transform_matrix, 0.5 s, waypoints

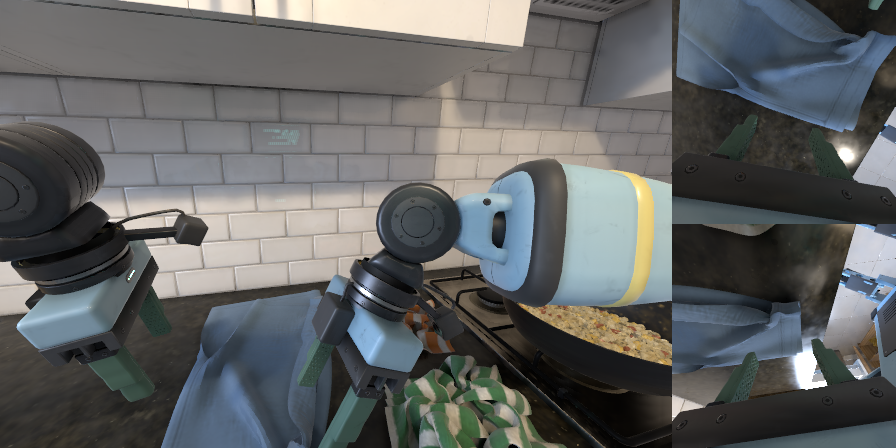R 425 18 1041, -17 44 -88, -94 -34 1, 70. L 462 211 1071, 24 -6 -97, -92 -33 -21, 68. Base. Head 0 15. Camera 231 0 1285, 97 0 -26, 0 -100 0
right matrix: 0.298 -0.940 -0.169 0.425 -0.828 -0.342 0.444 0.018 -0.475 0.007 -0.880 1.041; gripper: 0.070
left matrix: 0.305 -0.921 0.242 0.462 -0.942 -0.329 -0.062 0.211 0.137 -0.209 -0.968 1.071; gripper: 0.068
base: 0.000 0.000 0.000
head: 0.001 0.262

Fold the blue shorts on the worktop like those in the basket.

right matrix: 0.297 -0.940 -0.167 0.418 -0.830 -0.341 0.441 0.024 -0.471 0.007 -0.882 1.028; gripper: 0.076
left matrix: 0.323 -0.937 0.132 0.404 -0.936 -0.336 -0.100 0.194 0.138 -0.091 -0.986 1.046; gripper: 0.072
